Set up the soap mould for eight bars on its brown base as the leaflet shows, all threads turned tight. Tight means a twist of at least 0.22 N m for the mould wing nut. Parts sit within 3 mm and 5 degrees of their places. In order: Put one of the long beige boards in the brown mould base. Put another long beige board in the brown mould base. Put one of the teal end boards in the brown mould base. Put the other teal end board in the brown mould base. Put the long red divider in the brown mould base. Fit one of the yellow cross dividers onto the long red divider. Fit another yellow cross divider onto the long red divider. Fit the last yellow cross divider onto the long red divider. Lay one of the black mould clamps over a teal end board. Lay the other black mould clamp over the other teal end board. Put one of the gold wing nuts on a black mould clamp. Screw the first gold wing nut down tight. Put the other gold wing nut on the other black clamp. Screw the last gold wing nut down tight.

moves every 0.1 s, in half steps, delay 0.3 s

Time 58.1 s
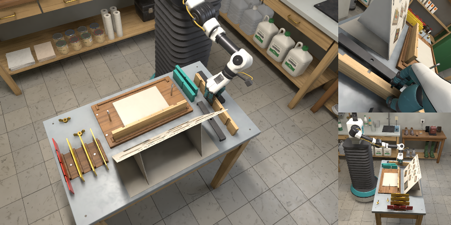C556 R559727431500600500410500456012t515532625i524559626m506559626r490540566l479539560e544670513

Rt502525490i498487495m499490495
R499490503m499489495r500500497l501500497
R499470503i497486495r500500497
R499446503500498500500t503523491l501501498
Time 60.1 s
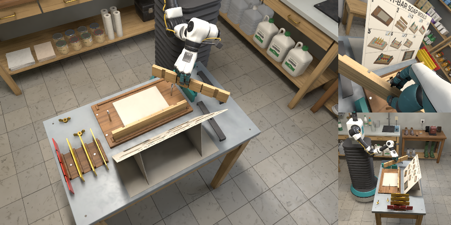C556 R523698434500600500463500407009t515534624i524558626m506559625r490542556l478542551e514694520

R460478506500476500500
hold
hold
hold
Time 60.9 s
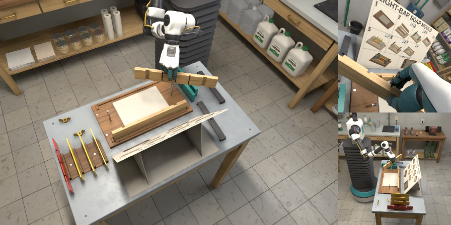C556 R509693435500600501490500401009t515534624i524558626m506559625r490542556l478542551e486693517

B492488508
B490485510
B487481513
B486478515
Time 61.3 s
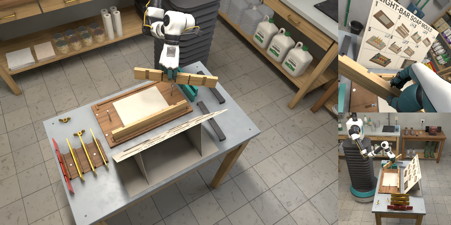C556 R508693435500600501490501400009t515534624i524558626m506559625r490542556l478542551e484693517

B484475517
B482472519
B480469521
B478467523
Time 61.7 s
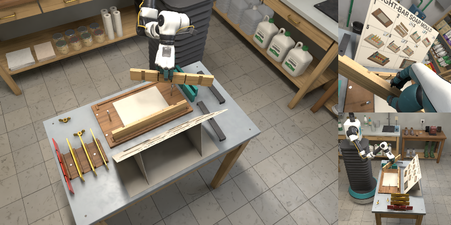C556 R504693434500600500494500400009t515534624i524558626m506559625r490542556l478542551e478693516

B477464524
B476462525
R499496503 B476462526
B475461527
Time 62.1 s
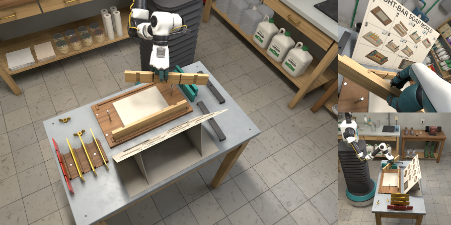C556 R498693433500600501501501400009t515534624i524558626m506559625r490542556l478542551e467693513

B475460527
B474460527
B474460527
B475461526
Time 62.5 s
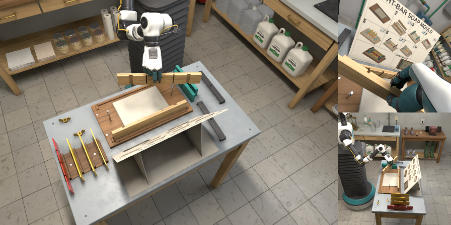C556 R491693432500600500509501400009t515534624i524558626m506559625r490542556l478542551e454693509

B476462525
B477464524
B478466523
B480469522
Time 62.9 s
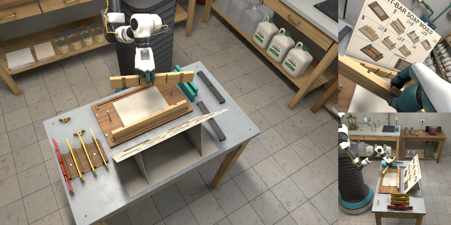C556 R483693430500600500517500401009t515534624i524558626m506559625r490542556l478542551e441693504

B481471520
B483473518
B485476516
B487480514
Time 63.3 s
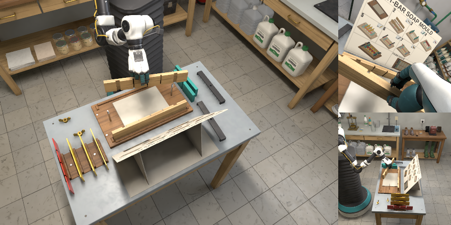C556 R478693428500600500523500403009t515534624i524558626m506559625r490542556l478542551e430693498

B489484511
B492488508
B495492506
B497495503
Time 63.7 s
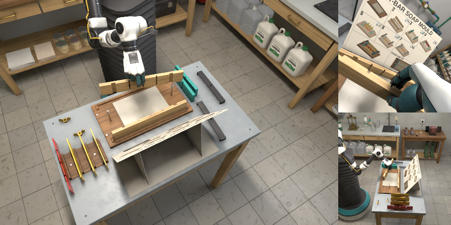C556 R473693426500600500528500404009t515534624i524558626m506559625r490542556l478542551e422693494

hold
hold
hold
R484526521500488500500
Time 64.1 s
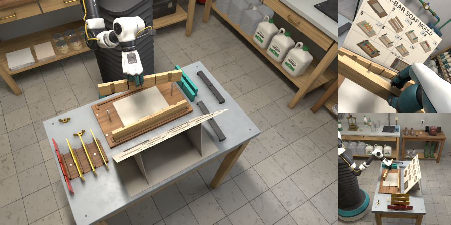C556 R472693425500600500529500404009t515534624i524558626m506559625r490542556l478542551e420693492

R466554538499476498500
R456572548499470498500t503522491i497485494r500501499
R456568548499474498500
R459568546500482496500
